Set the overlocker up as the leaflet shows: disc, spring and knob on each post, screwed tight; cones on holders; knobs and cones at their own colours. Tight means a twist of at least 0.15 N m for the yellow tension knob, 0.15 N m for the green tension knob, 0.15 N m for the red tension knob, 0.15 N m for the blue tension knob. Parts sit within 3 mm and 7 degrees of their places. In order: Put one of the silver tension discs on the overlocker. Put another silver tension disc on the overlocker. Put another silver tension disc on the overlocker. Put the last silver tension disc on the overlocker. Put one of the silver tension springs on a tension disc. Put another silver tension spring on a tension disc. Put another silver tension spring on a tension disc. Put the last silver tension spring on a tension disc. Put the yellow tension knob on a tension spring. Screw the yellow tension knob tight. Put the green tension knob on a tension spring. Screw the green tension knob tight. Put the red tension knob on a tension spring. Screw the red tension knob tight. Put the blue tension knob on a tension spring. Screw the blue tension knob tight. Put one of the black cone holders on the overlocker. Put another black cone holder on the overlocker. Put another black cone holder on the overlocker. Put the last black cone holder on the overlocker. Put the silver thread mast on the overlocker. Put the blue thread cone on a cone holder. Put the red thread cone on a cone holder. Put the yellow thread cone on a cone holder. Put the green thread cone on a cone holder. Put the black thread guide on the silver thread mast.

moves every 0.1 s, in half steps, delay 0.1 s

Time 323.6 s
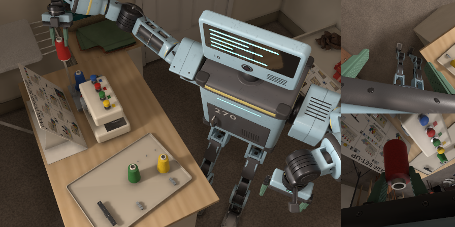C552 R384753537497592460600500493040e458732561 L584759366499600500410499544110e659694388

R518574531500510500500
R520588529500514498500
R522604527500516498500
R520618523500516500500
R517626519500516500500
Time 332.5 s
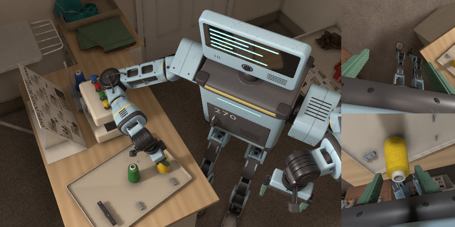C552 R493834449537591517459499591064e439777508 L584759366499600500410500544110e659694388

R500512500
hold
hold
R500500500500500500460
R500500500500500500460
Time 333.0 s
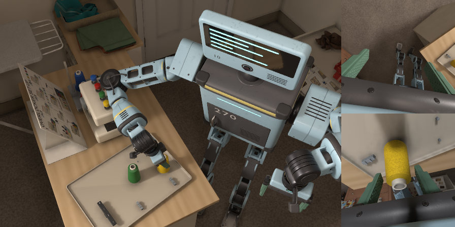C552 R493837449537591517459500591064e439778509 L584759366499600500410500544110e659694388

R500500500500500500460
R500500500500500500460
R500500500500500500490
R500500500500500500490
R500500500500500500490
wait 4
R498472502
R493442509500502500500
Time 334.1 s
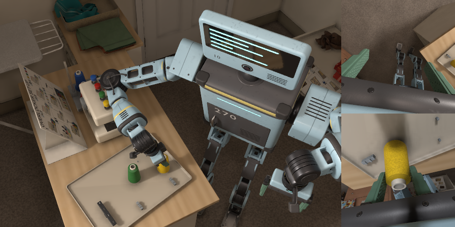C552 R493837449537591517459500591045e439778509 L584759366499600500410500544110e659694388

R480420525500506500500
R469412546500510500500
R458410561500516500500
R451416569500522498500
R447422576500526498500
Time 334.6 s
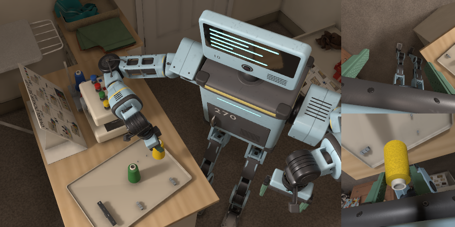C552 R487817458538592513467500594045e437764522 L584759366499600500410499544110e659694388

R445426578502530500500
R443430580502532500500e562412616
R441434582500530500500
R439436582500530500500
R437440584502532500500
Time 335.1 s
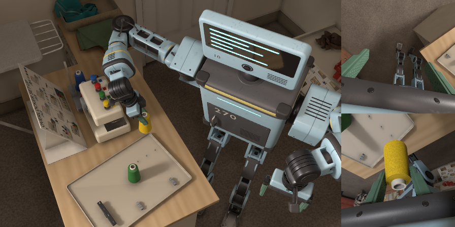C552 R472797479540591502493501600045e451740554 L584758366499600500410499544110e659694388

R436444586502532500500
R436448588500530500500e582468557
R434450589500530500500e573480545
R432454591502532500500e560484534
R432458593502532500500e550486525
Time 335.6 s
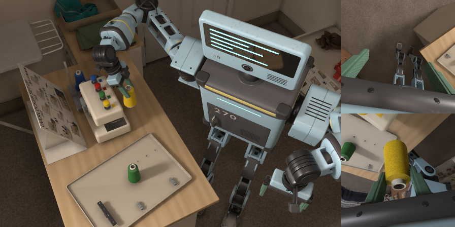C552 R453780504539591489526501597045e477727574 L584759366499600500410499544110e659694388

R430462593502530500500e537488518
R430470593502530500500e525492508
R428476595500532500500
R426486595500532500500
R424494597502532500500
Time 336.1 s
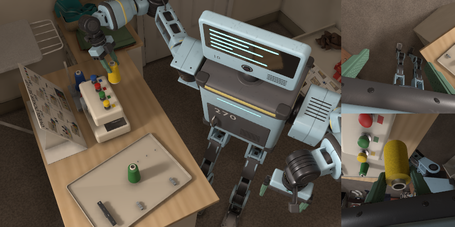C552 R436772527535591479550501586045e484726577 L584759366499600500410499544110e659694388

R424512595502530500500
R428532591502530500500
R435560581502532500500
R444584566502532500500
R461604545502530500500
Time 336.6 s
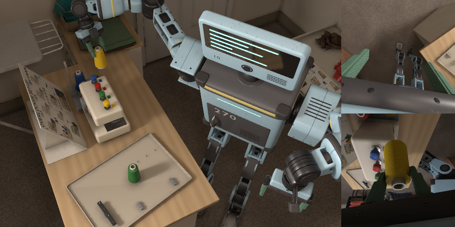C552 R417777552528591469573500568045e479728575 L584759366499600500410499544110e659694388

R475616522502528502500
R490618503502524502500
R500610494502520500500
R501586492502514500500e500534506
R501560492502508500500
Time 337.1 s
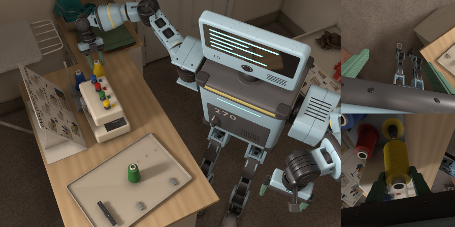C552 R412806558520591464588500548045e476738576 L584759366499600500410499544110e659694388

R502532496
hold
R500500500
hold
hold
R498506502
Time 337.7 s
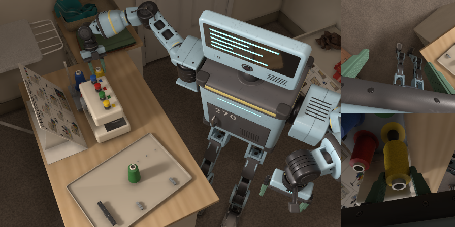C552 R412815557519591464589500545045e476742577 L584759366499600500410500544110e659694388

R498512502
R498516502
R498520500
R500530500
R500536500
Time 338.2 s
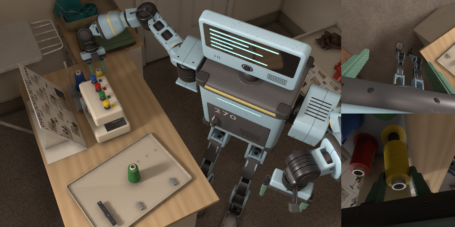C552 R412818558519591464589500545045e475743576 L584759366499600500410500544110e659694388

R500524500
R500508500
hold
hold
hold
R500518500
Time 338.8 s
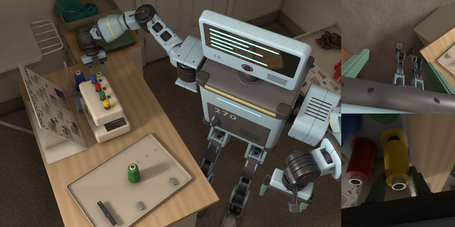C552 R412823558519591464589500545045e474745576 L584759366499600500410499544110e659694388

R500536500
R500536500
R500526498
hold
R500504500
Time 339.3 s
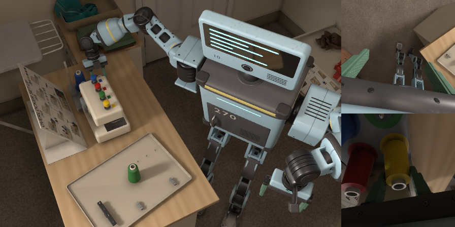C552 R412830558519591464589500545045e472748575 L584759366499600500410500544110e659694388

hold
hold
R500502500500502500514
R500502500500502500510
R500502500500500500500
R500500500
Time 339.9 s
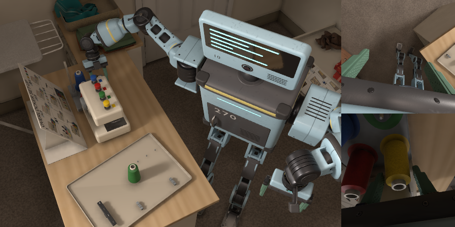C552 R412831558518591464590500545055e472748575 L584759366499600500410500544110e659694388

hold
hold
R500470500
R500436500
R498406494
R495390484502498502508
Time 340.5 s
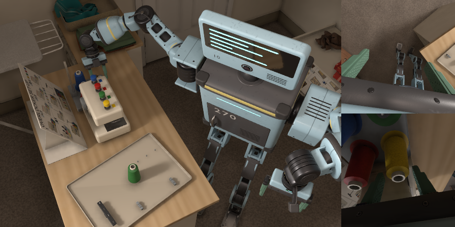C552 R412824558518591464589500545055e474745576 L584759366500600500410500544110e659694388

R485386463504494502500
R478394439504492502500
R476412413506490504500
R477430397508490505500e472482478
R484452385508488505500
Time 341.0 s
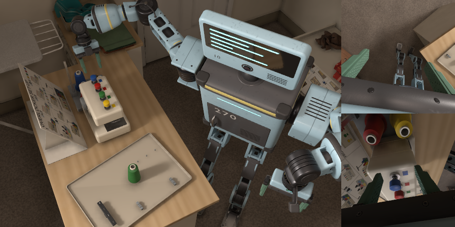C552 R408796545518593468587500549063e474734574 L584759366500600500410500544110e659694388

R492470376506488506500
R502486374508488505500
R509496371508488505500
R520508374506488506500
R530516378506488506500
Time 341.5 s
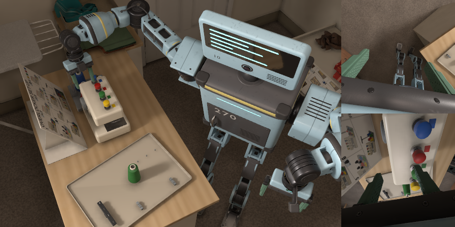C552 R407789512516596479581500559063e463733566 L584759366500600500410500544110e659694388

R538524381506488506500e455526459
R544530383507488508500e455534457
R553534388507490508500
R559536394507490508500
R565542397509488507500
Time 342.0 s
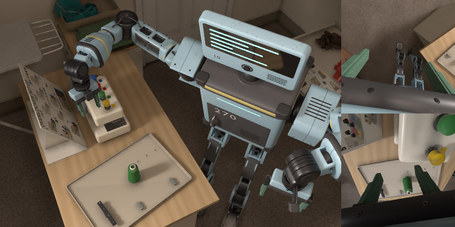C552 R417796481512598487574500567063e451739554 L584758366500600500410500544110e659694388

R570544401507488508500
R574546407507488508500
R578548413507488508500
R581554418507488508500
R583558422507488508500
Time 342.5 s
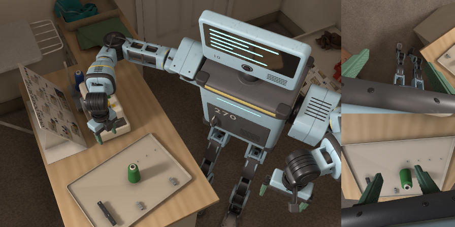C552 R436808455506600495566500575063e440753534 L584759366500600500410500544110e659694388

R582558430504490506500e486556413
R578560441502492506500
R557554460502494504500
R539546477502496502500
R517526489
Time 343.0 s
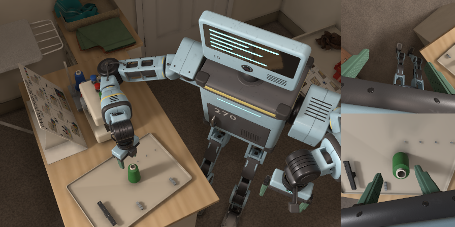C552 R458825437500600500559500581063e437770511 L584759366499600500410500544110e659694388

hold
hold
hold
R502520500
R504540500
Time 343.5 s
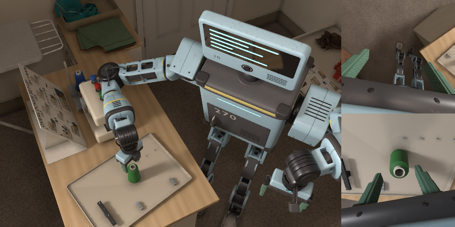C552 R459827436500600500559500581063e437771510 L584759366499600500410500544110e659694388

R506544498
R504536498
R502530498
R500522500
R500512500
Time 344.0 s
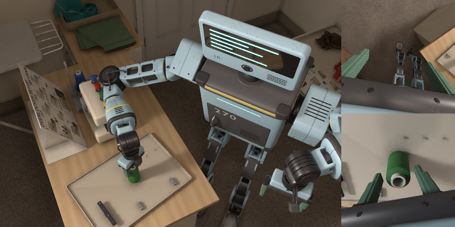C552 R460837436500600500559500581063e438775510 L584759366499600500410500544110e659694388

hold
hold
R500500500500500500460
R500500500500500500460
R500500500500500500460
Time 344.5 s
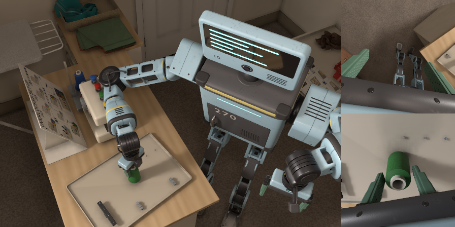C552 R460838436500600500559500581048e438775510 L584759366499600500410499544110e659694388

R500500500500500500490
R500500500500500500490
R500500500500500500490
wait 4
R500470502
R500440506
R497412518
R498398534e490448531
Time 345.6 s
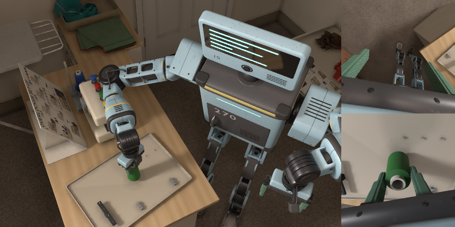C552 R460832437500600500559500581045e438773511 L584759366499600500410500544110e659694388

R496394554
R491398571
R488408585500498500500
R484416595
R483424601
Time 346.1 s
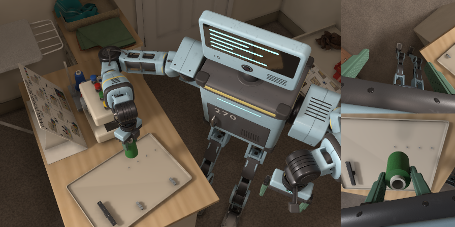C552 R458805452500600499559501581045e437757526 L584759366499600500410499544110e659694388

R479432606
R475440610502498498500
R471446612e588438614
R468454614e599452606
R464460615e604464593
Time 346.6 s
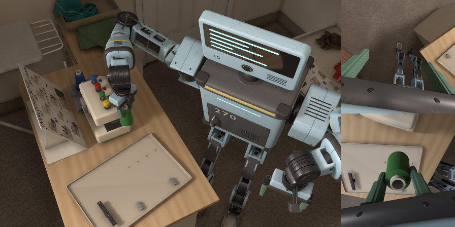C552 R452787480500600499558500582045e454738558 L584759366499600500410499544110e659694388

R462466617e603474577
R458472617502498502500e596486564
R456480617e586496550
R452486615e573502537
R448492616e560504526
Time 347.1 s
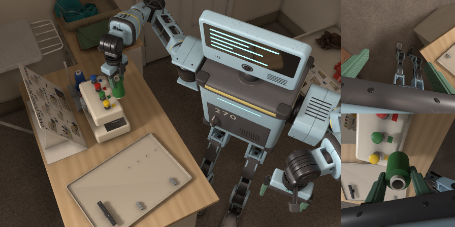C552 R440778515500600499557501582045e485733580 L584758366499600500410499544110e659694388

R445500614e545506519
R443506614502498500500e529508514
R439514612e515510507
R437524608e502512502
R435534603
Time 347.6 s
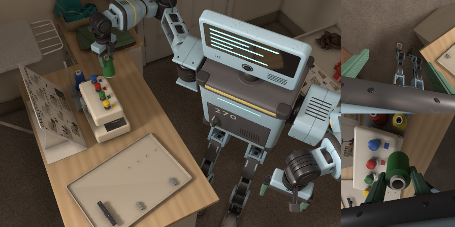C552 R427779542501600499556500583045e492735583 L584758366499600500410499544110e659694388

R434544599
R434556593502498502500
R435570582
R441582572
R450592555
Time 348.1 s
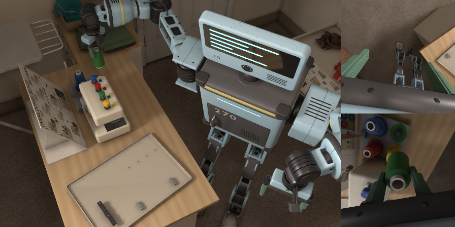C552 R411793568501600499556500583045e486739581 L584759366499600500410499544110e659694388

R460596539
R475582520e473538490
R488560507500498500500
R494532500
hold
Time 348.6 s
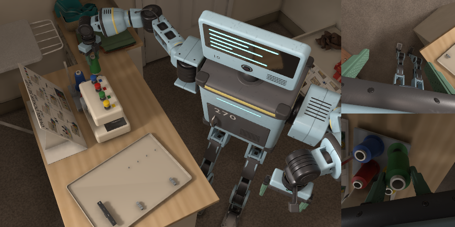C552 R403815578501600499555500583045e479748579 L584758366499600500410499544110e659694388

hold
hold
hold
R500504498
R500510496
R500514498
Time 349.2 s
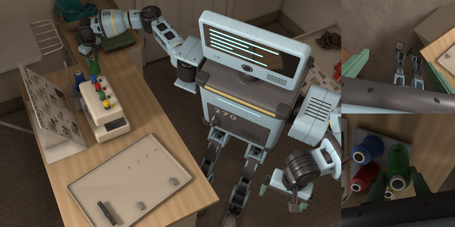C552 R402817578501600499555500584045e478749578 L584759366499600500410500544110e659694388

R498520500
R498530500
R500536498
R500524500
R500508500
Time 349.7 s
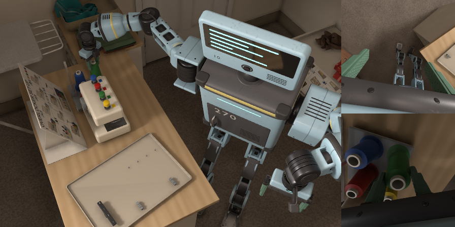C552 R402823578501600499555500584045e477751578 L584759366499600500410500544110e659694388

hold
hold
R500516500
R500534500
R500536500
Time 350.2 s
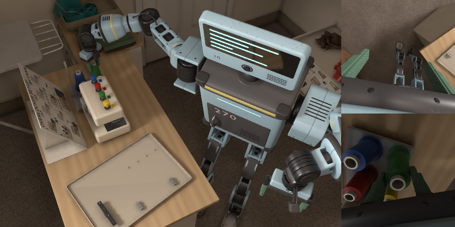C552 R402827578501600499555500584045e476753577 L584759366499600500410499544110e659694388

R500526500
R500514500
hold
hold
hold
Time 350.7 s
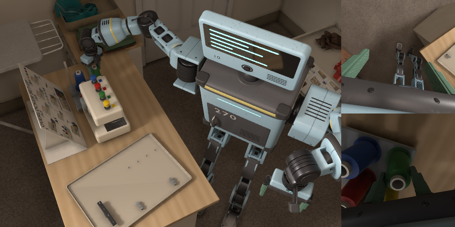C552 R402831578501600499555500584045e476754577 L584759366499600500410499544110e659694388

R500500500500500500514
R500500500500500500510
hold
hold
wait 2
R500470500
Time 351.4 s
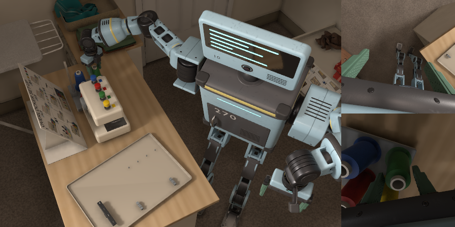C552 R402831578501600499555500584055e476754577 L584759366499600500410500544110e659694388

R500436500
R502406494
R501390482500502500480e513464507
R501386456e508464503
R501394432500504500500e500464498
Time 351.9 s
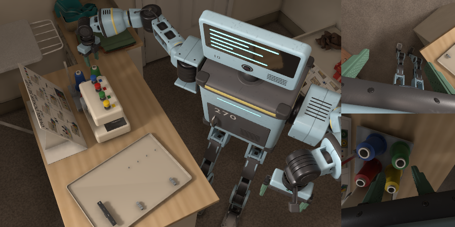C552 R402810575500600499555501583044e478747578 L584758366499600500410500544110e659694388

R504414408500504498500e491470493
R505434389500506498500e481480487
R506456377500506500500e475488484
R507472371500506500500e469494480
R511488367500506500500e460500475
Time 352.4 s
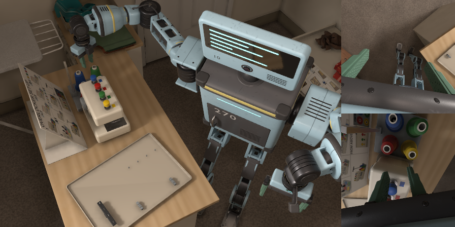C552 R403791547500600500559500581035e476740576 L584759366500600500410500544110e659694388

R513498367500506500500e454504469
R513508369498506498500
R513512369498506498500
R517520371500506500500
R519524370500506500500
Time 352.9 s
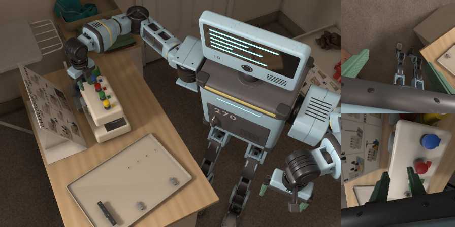C552 R407792512501600500564499577035e463741567 L584759366500600500410500544110e659694388

R520528372498506500500
R520530374498506500500
R522534376498506500500
R522538376500506500500
R524542376500506500500
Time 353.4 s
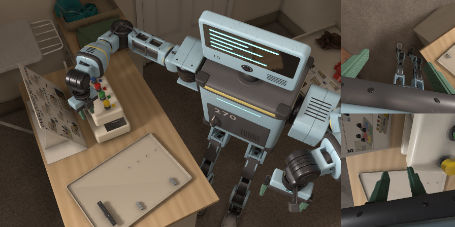C552 R412801478500600500568500573035e447746549 L584759366500600500410500544110e659694388

R526544376498506500500
R526544380498508500500e466530404
R526548382500508500500
R528548382500506502500
R530554384500506502500
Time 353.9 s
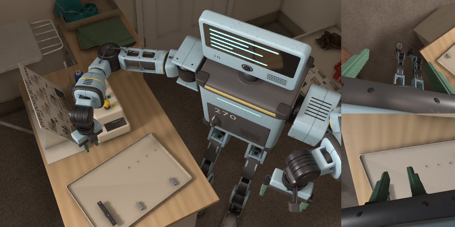C552 R419813445501600500573499568035e436755523 L584758366499600500410500544110e659694388

R530554384498506500500
R532558386498506500500
R533560388500506500500e515532391
R535560389500504500500e523530388
R533560394498504502500e531532396
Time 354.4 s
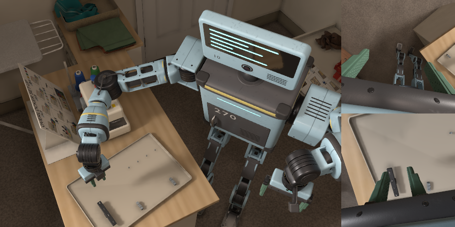C552 R428828414501600501577499564035e437765493 L584758366500600500410500544110e659694388

R532562406498504502500e538534403
R525552428e535526425
R517542453e527520450
R507526480
R502510494500500500500
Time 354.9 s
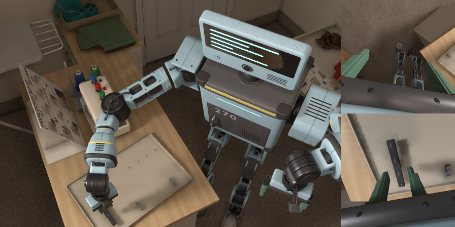C552 R435842394500600500578500563035e445772470 L584759366500600500410500544110e659694388

hold
R500498500
hold
hold
R498520498500502500500
R498538496
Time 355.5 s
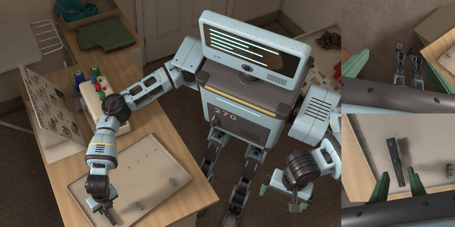C552 R435843394500600500578500562035e446773469 L584759366499600500410500544110e659694388

R500544498
R500536496
R500530498
R498522500
R500512500
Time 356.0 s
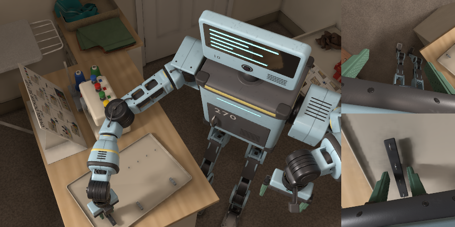C552 R434853394500600500579500562035e449778466 L584759366499600500410500544110e659694388

hold
R500500500
R500500500500500500465
hold
R500500500
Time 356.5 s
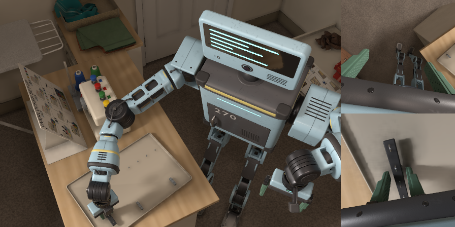C552 R435854394500600500579500562024e449778466 L584759366499600500410500544110e659694388

hold
hold
hold
R498472506
R493444518
R481428549498502500500e458462563
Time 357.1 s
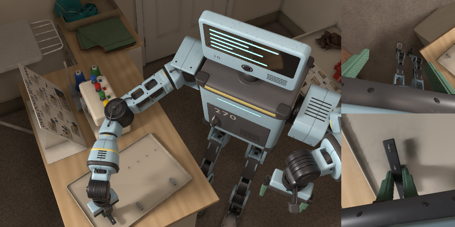C552 R434850394500600500579500562018e448777467 L584759366499600500410500544110e659694388

R474430584e450460592
R467434604500502498500e453462609
R463444613502504498500e463466613
R462446615e475464612
R462448617502504500500e486462613
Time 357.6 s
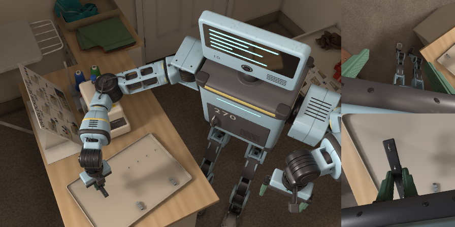C552 R425831422500600500580501560018e436766498 L584759366499600500410499544110e659694388

R462450617500506500500
R460456619
R460454617502504498500
R460454619502504498500
R462454617500506500500
